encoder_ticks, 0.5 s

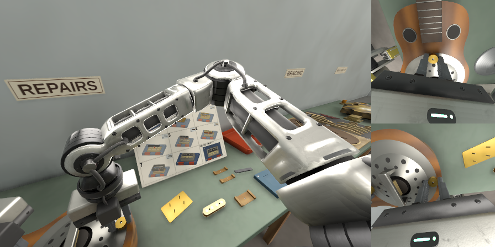R joints 112 15 -107 112 -74 72 -85, 335 -4 102, 0 0 -100, -5 -100 0, 23. L joints 124 44 -125 123 -75 69 135, 358 170 101, 0 0 -100, 91 -42 0, 24. Torso joints 397. Base. Camera 117 -49 440, 75 -48 -45, -54 -84 0
3323,2218,826,3327,1207,2866,1076,23,3461,2548,623,3452,1200,2834,3579,24,397,0,0,2048

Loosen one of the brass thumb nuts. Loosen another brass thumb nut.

3293,2226,851,3328,1184,2892,731,38,3480,2537,599,3453,1209,2816,3928,39,397,0,0,2048
